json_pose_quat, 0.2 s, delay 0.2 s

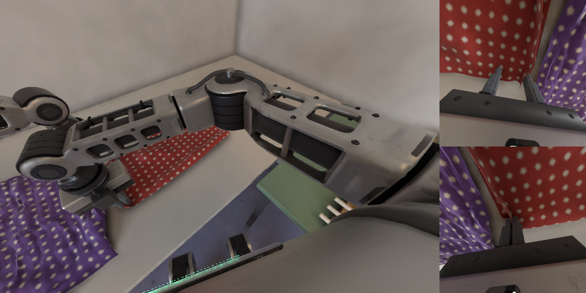R 311 177 820, 0 0 -100, 39 -92 0, 2. L 450 231 824, 1 -2 -100, -39 92 -2, 46. Base. Head -17 52. Camera 112 -23 1215, 59 -18 -78, -30 -96 0
{"right": {"position": [0.311, 0.177, 0.820], "rotation": [0.001, -0.980, -0.199, 0.001], "gripper": 0.002}, "left": {"position": [0.450, 0.231, 0.824], "rotation": [0.001, -0.200, 0.980, -0.011], "gripper": 0.046}, "base": [0.000, 0.000, 0.000], "head": [-0.301, 0.900]}

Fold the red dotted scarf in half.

{"right": {"position": [0.311, 0.177, 0.819]}, "left": {"position": [0.450, 0.227, 0.824]}}
